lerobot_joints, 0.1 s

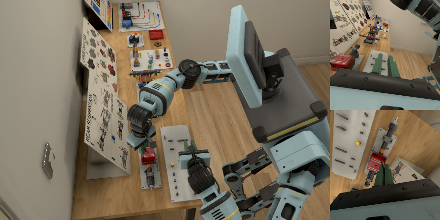R joints 134 -6 -99 47 -74 91 103, 606 39 150, 0 0 -100, 77 63 0, 2. L joints 79 51 -45 126 -68 47 -36, 419 57 188, 1 -96 -28, -100 -1 -1, 16. Torso joints 349. Base. Camera 603 755 1147, -8 -68 -73, -99 12 0
{"right_j1.pos": 133.9, "right_j2.pos": -6.5, "right_j3.pos": -99.0, "right_j4.pos": 46.5, "right_j5.pos": -73.9, "right_j6.pos": 91.3, "right_j7.pos": 103.0, "right_grip.pos": 2, "left_j1.pos": 79.0, "left_j2.pos": 50.9, "left_j3.pos": -45.0, "left_j4.pos": 126.2, "left_j5.pos": -68.3, "left_j6.pos": 46.7, "left_j7.pos": -36.1, "left_grip.pos": 15, "t1.pos": 348.7, "forward.pos": 0.0, "left.pos": 0.0, "turn_left.pos": 0.0}

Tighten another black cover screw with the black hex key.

{"right_j1.pos": 134.4, "right_j2.pos": -6.7, "right_j3.pos": -100.3, "right_j4.pos": 46.3, "right_j5.pos": -72.5, "right_j6.pos": 90.8, "right_j7.pos": 130.2, "right_grip.pos": 0, "left_j1.pos": 79.0, "left_j2.pos": 50.9, "left_j3.pos": -44.9, "left_j4.pos": 126.1, "left_j5.pos": -68.3, "left_j6.pos": 46.8, "left_j7.pos": -36.1, "left_grip.pos": 15, "t1.pos": 348.6, "forward.pos": 0.0, "left.pos": 0.1, "turn_left.pos": 0.0}
